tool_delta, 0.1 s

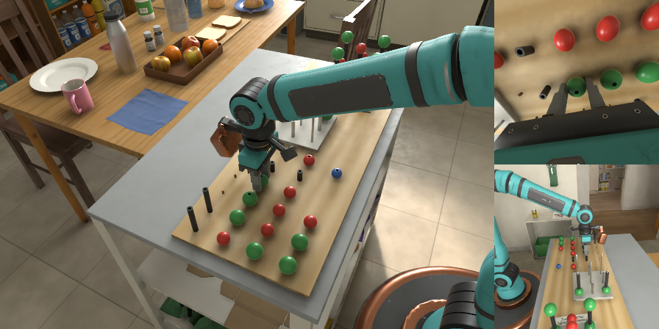R -13 657 623, 0 100 0, -48 1 -88, 34. Camera 689, -5 69 72, 100 7 0

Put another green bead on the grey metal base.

R501499465500500500490
